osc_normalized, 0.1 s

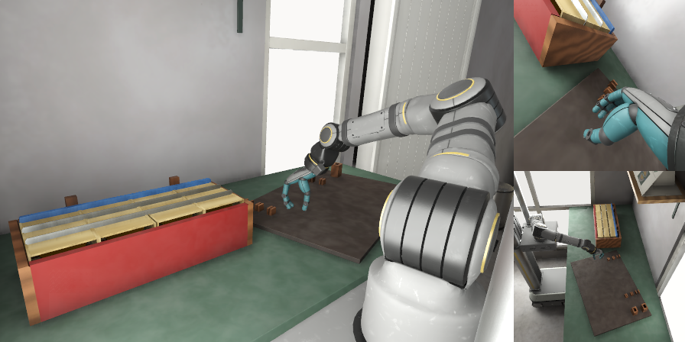R 504 -247 67, -10 -3 -100, 96 26 -10, 31, tips 12 17 105, 20 61 106, 5 60 105. Base. Camera -79 383 428, 73 -61 -30, -63 -77 2

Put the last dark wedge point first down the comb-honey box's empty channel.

[0.004, 0.005, -0.001, 0.000, 0.000, 0.000, 0.24, 0.000, 0.000, 0.000, 0.000, 0.000, 0.000, 0.000, 0.000, 0.000, -0.024, -0.041, 0.000]
